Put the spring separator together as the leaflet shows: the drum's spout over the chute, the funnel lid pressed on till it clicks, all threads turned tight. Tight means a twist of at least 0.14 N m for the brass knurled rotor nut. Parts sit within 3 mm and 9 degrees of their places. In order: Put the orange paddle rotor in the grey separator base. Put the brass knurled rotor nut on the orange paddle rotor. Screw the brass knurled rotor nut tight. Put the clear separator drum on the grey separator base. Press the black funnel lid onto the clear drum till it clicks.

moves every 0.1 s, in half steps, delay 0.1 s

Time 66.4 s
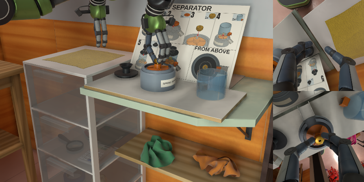C520 R514559489511598484559481422019t500482644i512516646m488520647e467488414 L460552528500600500468500595032t500525645i512476647m488476646e393513467

R498498497t500491501i500510500m500507500
Rt500483501i500521500m500518499
Rt500476501i500529499m500523499
Rt500473501i500528500m500526500
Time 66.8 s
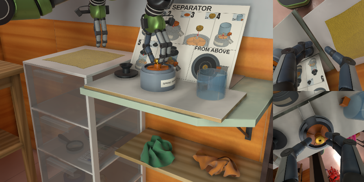C520 R513559489511598484559480422044t500470645i512530647m488531647e467488414 L460552529500600500468500595032t500525645i512476647m488476646e393513467

Rt500472500i500526500m500526500
Rt500480500i500518500
hold
Rm500504500
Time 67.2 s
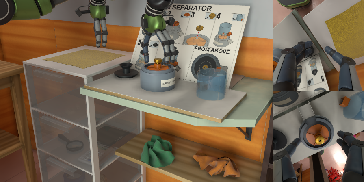C520 R514559489511598484559480422103t500439646i512560647m488559647e467488414 L460552529500600500468500595032t500525645i512476647m488476646e393513467

hold
R498486497502494499500
R497464495503484498500
R500452493504464499500
R506458488503438501500
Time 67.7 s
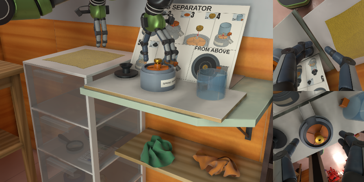C520 R513556489513598486563481425108t500437646i512562647m488562647e467490413 L460552529500600500468500595032t500525645i512476647m488476646e393513467

R516472484499418503500
R524484481498408504500
R527488479498404504500
R530492477495404503500
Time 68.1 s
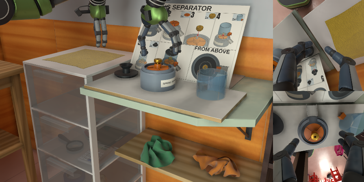C520 R516552487517598492587481453108t500437646i512562646m488562647e469486415 L460552528500600500468500595032t500525645i512476647m488476646e393513467

R529492475494404502500
R531492474493404497500
R528494473493404497500
R531496474492404496500
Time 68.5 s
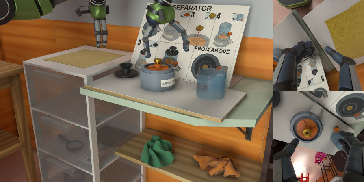C520 R521551484519598499598481506108t500437646i512562646m488562647e475478419 L460552529500600500468500595032t500525645i512476647m488476646e393513467

R529496472489404495500
R529494472487404495500
R527494472485404496500
R527494472481404496500
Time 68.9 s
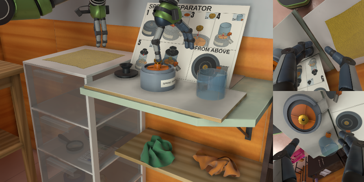C520 R527551480520598505580481557108t500437646i512562646m488562647e477472422 L460552528500600500468500595032t500525645i512476647m488476646e393513467

R526494470479404498500
R528494471480404499500
R529494472480404502500
R532494473478406503500
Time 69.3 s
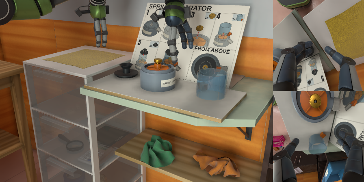C520 R532551477519598505538488592108t500437646i512562646m488562647e477468424 L460552529500600500468500595032t500525645i512476647m488476646e393513467

R533494474479406505500
R535494476478404508500
R536496478480404509500
R537496479482404510500
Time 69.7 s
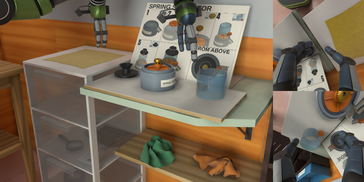C520 R538550473513599503485499599108t500437646i512562646m488562647e477470423 L460552528500600500468500595032t500525645i512476647m488476646e393513467

R536496478485404510500
R535496476487404509500
R535496476490402510500
R533498474491402508500
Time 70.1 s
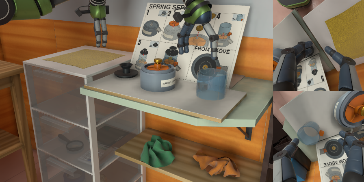C520 R544550470506600499436505577108t500437646i512562646m488562647e475478418 L460552529500600500468500595032t500525645i512476647m488476646e393513467

R532500476496402508500
R530504477499402506500
R527508479501404504500
R525512480502404503500
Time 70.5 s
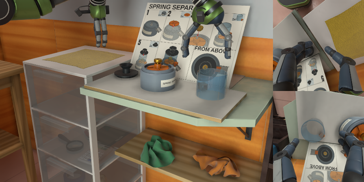C520 R550550467502600498405502531108t500437646i512562646m488562647e473488410 L460552528500600500468500595032t500525645i512476647m488476646e393513467

R519514485501412502500
R512518489503424501500
R507516493503446501500
R502512496
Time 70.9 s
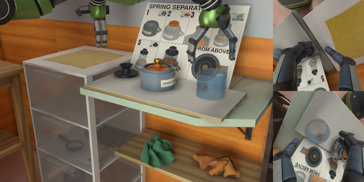C520 R553553465501600499402500481108t500437646i512562646m488562647e473494402 L460552528500600500468500595032t500525645i512476647m488476646e393513467

hold
R499500498502496499500
hold
hold
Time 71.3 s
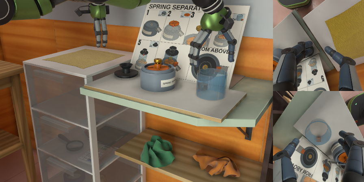C520 R554554464500600499405500468108t500437646i512562646m488562647e473495400 L460552528500600500468500595032t500525645i512476647m488476646e393513467

R497514499
R498532501
R498552501
R500560500
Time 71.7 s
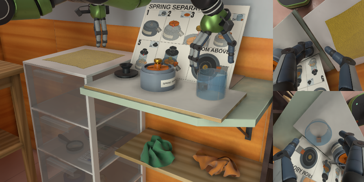C520 R554556465501600500405501468108t500437646i512562646m488562647e473495400 L460552528500600500468500595032t500525645i512476647m488476646e393513467

R499556498
R499542498501500502500
R498524497
R498510497
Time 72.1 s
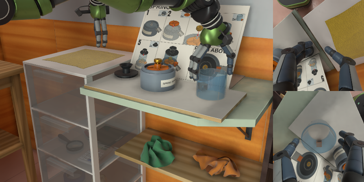C520 R554566465500600500405500468108t500437646i512562646m488562647e474493402 L460552528500600500468500595032t500525645i512476647m488476646e393513467

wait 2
R497498499
hold
Rt500504500i500495500m500495500
hold
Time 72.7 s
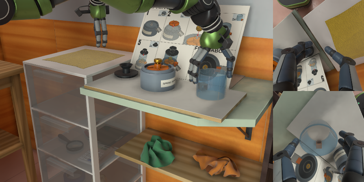C520 R554567465500600500405500468108t500437646i512562646m488562647e475493402 L460552528500600500468500595032t500525645i512476647m488476646e393513467

Rt500504500i500495500
Rt500504500i500495500m500495500
Rt500504500i500494500m500495500
Rt500504500i500494500m500495500
Rt500504500i500494500m500495500
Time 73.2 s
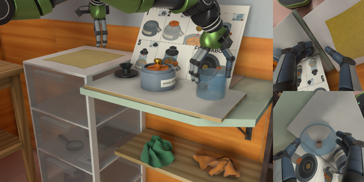C520 R554567465500600500405500468093t500444646i512553646m488554647e475493402 L460552528500600500468500595032t500525645i512476647m488476646e393513467

Rt500504500i500494500m500495500
Rt500504500i500499500m500495500
Rt500500499m500495500
Ri500499500m500499500
Rt500509500i500491500m500494500
Rt500519500i500485500m500487500
Rt500525499i500481499m500482499
R499484498499504498500
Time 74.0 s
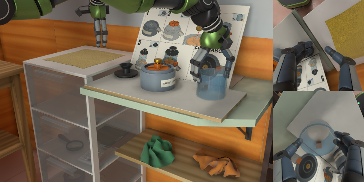C520 R554567465500600500405500468082t500449645i512548646m488548647e475493402 L460552528500600500468500595032t500525645i512476647m488476646e393513467

R499458498499508498500t500525498i500479499m500480499
R488428504500520500500
R469404514500534500500
R442400528500546500500
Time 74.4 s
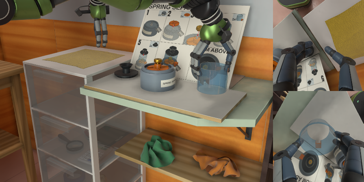C520 R553560465500600500404500474081t500449645i512548646m488547647e474494402 L460552528500600500468500595032t500525645i512476647m488476646e393513467

R417410542500550500500
R399426555500552500500
R390438562500552500500
R386446564498550501500
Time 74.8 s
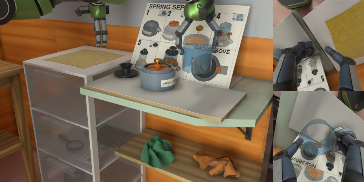C520 R538545474500600501400500505081t500449645i512548646m488547647e466495407 L460552528500600500468500595032t500525645i512476647m488476646e393513467

R383448564498550501500
R387466561498554501500
R393498557500560500500
R416528544500556500500
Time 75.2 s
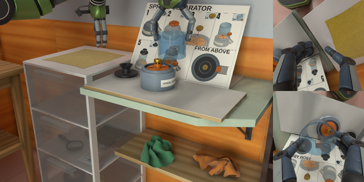C520 R522540483500600500405500530081t500449645i512548646m488547647e461493413 L460552528500600500468500595032t500525645i512476647m488476646e393513467

R448544526500544500500
R476544511498528501500
R491534501498516501500
R498520497500508500500
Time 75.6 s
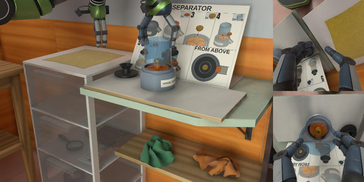C520 R514546488500600500415500552081t500449645i512548646m488547647e458488420 L460552529500600500468500595032t500525645i512476647m488476646e393513467

hold
hold
R498500497
hold
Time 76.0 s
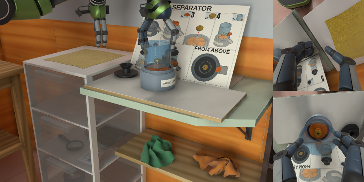C520 R514548488501600500416500554081t500449645i512548646m488547647e458487421 L460552528500600500468500595032t500525645i512476647m488476646e393513467

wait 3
R501498497501498502500
R502500499499492503500
R503502501499490503500
R500506500
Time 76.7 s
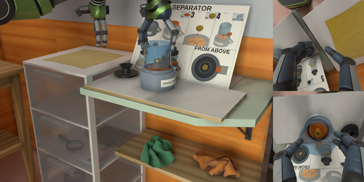C520 R514549488500600500415500553081t500449645i512548646m488547647e459487421 L460552529500600500468500595032t500525645i512476647m488476646e393513467

R499510498
R498512497
R498512497
R498512497
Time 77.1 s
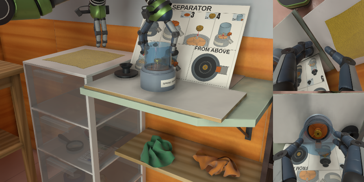C520 R514550489499600500414499550081t500449645i512548646m488547647e459487421 L460552529500600500468500595032t500525645i512476647m488476646e393513467

R498510497
hold
hold
hold
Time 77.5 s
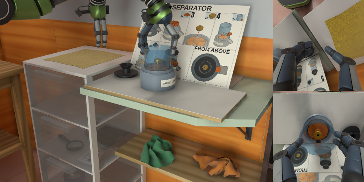C520 R514552489499600500414499550081t500449645i512548646m488547647e459487421 L460552529500600500468500595032t500525645i512476647m488476646e393513467

R499500496t500519499i500484499m500486499 Lt500505500i500495500m500496500
Rt500506500i500495500m500495500 Lt500513500i500487500m500487500
Rt500499500i500501500m500501500 Lt500515500i500485500m500485500
Rt500498500i500502500m500502500
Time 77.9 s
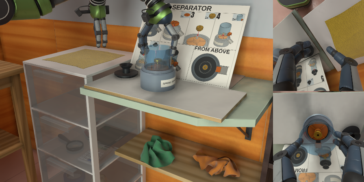C520 R514552489499600500414499550082t500449645i512549646m488547647e459487421 L460552529500600500468500595048t500533645i512469647m488468647e393513467

Rt500497500i500503500m500503500
Rt500496500i500504500m500504500
Rt500492500i500508500m500509500
Rt500495500
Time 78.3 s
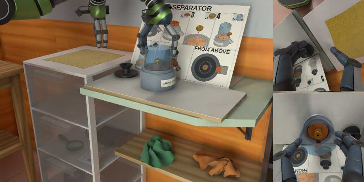C520 R514553488499600500414499550090t500445645i512553646m488551647e459487421 L460552529500600500468500595063t500541645i512461647m488460646e393513467

hold
hold
R499494498 L502500496
R499476498 L518506490500504500500
R501454494 L539514485500508500500
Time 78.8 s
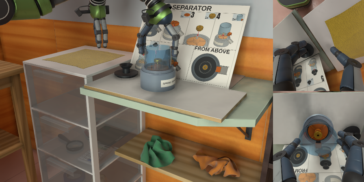C520 R514553488499600500414499550100t500441645i512558646m488558647e459487421 L460552528500600500468500595063t500541645i512461647m488460646e394513467

R510440479500506500500 L565522477500512500500
R523440455500512500500 L586530470500516500500
R541456426500518500500 L597536465500518500500
R557474403500522500500 L599540463502518499500
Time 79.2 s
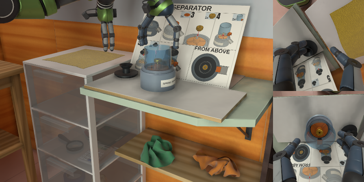C520 R515545486499600500415500552101t500441645i512558646m488558647e459488419 L469556526500600499474501596064t500541645i512461647m488460646e398512468

R565492387498524501500 L580538469502516499500
R569498382498524501500 L559534476501512497500
R568500380500524500500 L531522486
R566500381499524498500
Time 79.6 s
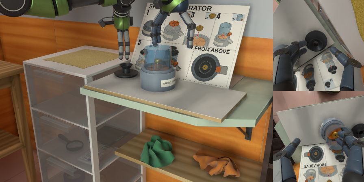C520 R525542470499600500422499563101t500441645i512559646m488558647e463494410 L483563521500600500483500598064t500541645i512461647m488460646e407507468

R566500381499526498500
R567500383499526498500
R567500383499524498500
R565500387499522498500
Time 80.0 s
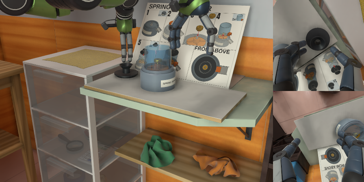C520 R537542451499600500432499573101t500441645i512558646m488558647e466499401 L485564520501600500484501599064t500541645i512461647m488460646e408507468

R555500401499520498500
R543500422500516500500
R526498450500510500500
hold
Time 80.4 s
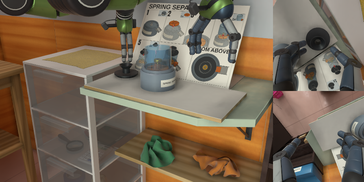C520 R547542434500600500441500581101t500441645i512558646m488558647e470500394 L485564520501600500484500599064t500541645i512461647m488460646e408507468

hold
hold
hold
hold
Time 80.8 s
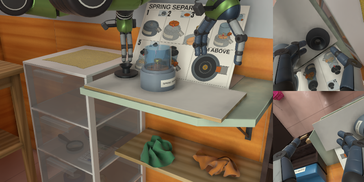C520 R548542431499600500443500582101t500441645i512559646m488558647e471500393 L485564520501600500484500599064t500541645i512461647m488460646e408507468

hold
R498498501
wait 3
R497498499 L499514498
L499532498501500502500
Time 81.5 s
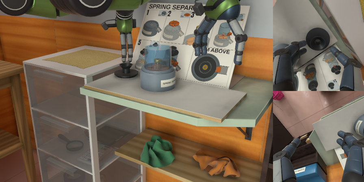C520 R548542431500600500443500582101t500441645i512559646m488558647e471500393 L485564520501600500484500599064t500541645i512461647m488460646e408507468

L499550498
L499558498
L499554498
L499542498
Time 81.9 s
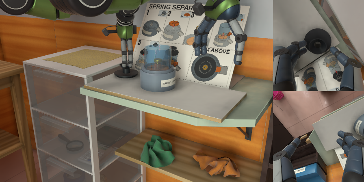C520 R548542431500600500443500582101t500441645i512558646m488558647e471500393 L485571520500600500484500599064t500541645i512461647m488460646e409507468

L499524498
hold
hold
hold
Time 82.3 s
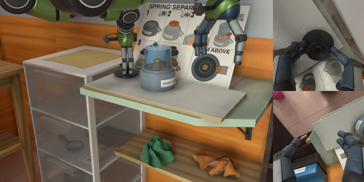C520 R548542431500600500443500582101t500441645i512559646m488558647e471500393 L486577520500600500484500599064t500541645i512461647m488460646e410506469

Lt500496500i500504500m500504500
Lt500495500i500505500m500505500
Lt500495500i500505500m500505500
Lt500495500i500505500m500505500
Lt500495500i500505500m500505500
